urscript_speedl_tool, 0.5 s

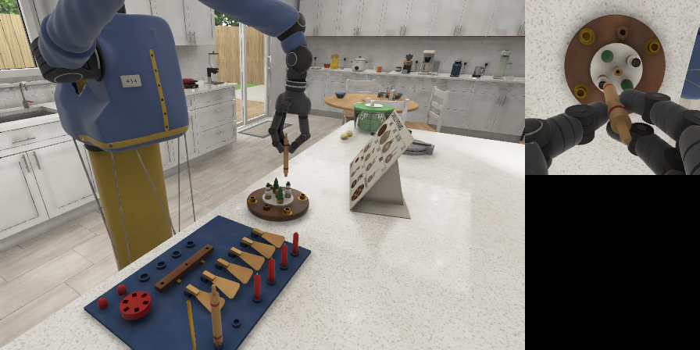R 83 315 913, -8 100 0, -88 -7 47, 2, tips 0 -14 176, 15 16 178, -15 5 176. Base. Camera 530, 0 42 91, 100 0 0

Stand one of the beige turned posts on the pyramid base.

speedl(in_tool([-0.111, 0.014, 0.113, 0.00, 0.00, 0.00]), a=5)
rq_move(255)
set_thumb([0.000, 0.000, 0.000])
set_index([0.000, 0.000, 0.000])
set_middle([0.000, 0.000, 0.000])
set_base([0.000, 0.000, 0.000])
